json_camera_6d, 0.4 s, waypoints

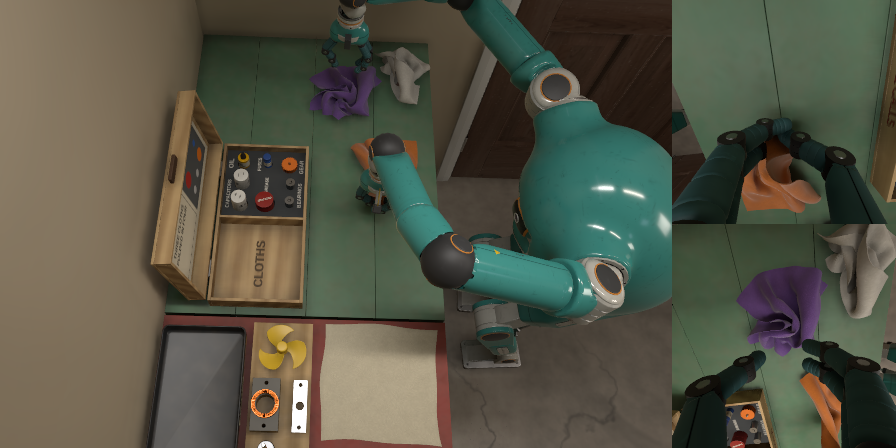R 26 -395 1541, -4 43 90, 99 12 -1, 39, tips 0 -29 146, 12 28 147, -12 28 146. L 92 -44 1462, -5 44 90, -98 -20 5, 0, tips 0 2 142, 12 0 143, -12 -7 145. Base. Camera 2126, 4 -44 -90
{"right": {"position": [0.026, -0.395, 1.541], "rotation": [0.110, -0.894, 0.435, 0.993, 0.116, -0.013], "gripper": 0.039, "thumb": [0.000, -0.029, 0.146], "index": [0.012, 0.028, 0.147], "middle": [-0.012, 0.028, 0.146]}, "left": {"position": [0.092, -0.044, 1.462], "rotation": [-0.196, 0.878, -0.436, -0.980, -0.196, 0.046], "gripper": 0.000, "thumb": [0.000, 0.002, 0.142], "index": [0.012, 0.000, 0.143], "middle": [-0.012, -0.007, 0.145]}, "base": [0.000, 0.000, 0.000]}

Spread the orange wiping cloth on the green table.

{"right": {"position": [0.031, -0.375, 1.537], "rotation": [0.116, -0.893, 0.434, 0.993, 0.121, -0.015], "gripper": 0.038, "thumb": [0.000, -0.028, 0.146], "index": [0.012, 0.027, 0.147], "middle": [-0.012, 0.028, 0.147]}, "left": {"position": [0.092, -0.045, 1.463], "rotation": [-0.198, 0.877, -0.437, -0.979, -0.197, 0.048], "gripper": 0.000, "thumb": [0.000, -0.021, 0.126], "index": [0.012, 0.015, 0.134], "middle": [-0.012, 0.015, 0.133]}, "base": [0.000, 0.000, 0.000]}
